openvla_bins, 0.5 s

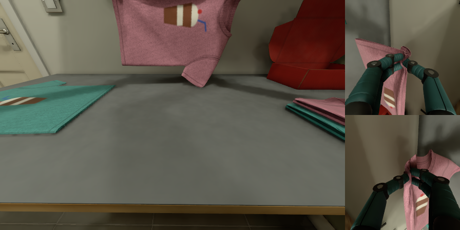R 191 -424 364, 1 10 99, -1 99 -10, 0, tips 0 7 141, 12 23 145, -12 24 145. L -185 -407 362, 1 11 99, 1 -99 11, 0, tips 0 7 145, 12 -6 146, -12 -7 145. Base. Head 0 31. Camera 161, 0 -85 -52

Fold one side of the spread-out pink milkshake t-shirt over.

129 103 128 152 128 128 0 128 128 128 128 128 128 128 127 128 128 103 130 151 129 127 0 128 128 128 128 128 128 128 128 128 128 128 128 128 128
